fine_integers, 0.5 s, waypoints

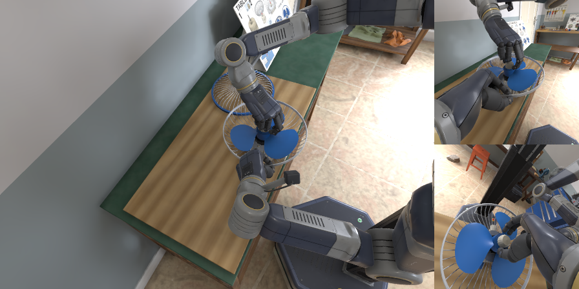R 412 -18 170, 0 1 -100, -97 24 0, 40, tips 15 19 124, 24 74 125, 7 74 125, -10 40 66, -21 39 60. L 351 92 147, -27 -54 -80, -76 62 -17, 0, tips 15 -38 124, 17 -51 125, 6 -44 64, -10 -42 57, -22 -42 52. Base. Camera 270 417 757, 34 -44 -83, -87 -48 -10
41197,-1837,16999,-19339,24720,112,3968,1503,1940,12443,2388,7388,12525,658,7427,12519,-994,4044,6630,-2105,3872,5999,35140,9179,14749,10422,-23702,5594,0,1495,-3795,12418,1658,-5144,12545,649,-4429,6371,-996,-4219,5724,-2152,-4156,5169,0,0,0

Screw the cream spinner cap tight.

41222,-1795,16980,-17973,25741,-25,1256,1541,3170,12327,2308,6352,12452,614,6399,12452,-1000,4074,6575,-2105,3872,5899,35134,9169,14778,10425,-23699,5606,18,1688,-4509,12218,1763,-4321,12243,647,-4424,6376,-1009,-4213,5731,-2140,-4161,5175,-2,1,0
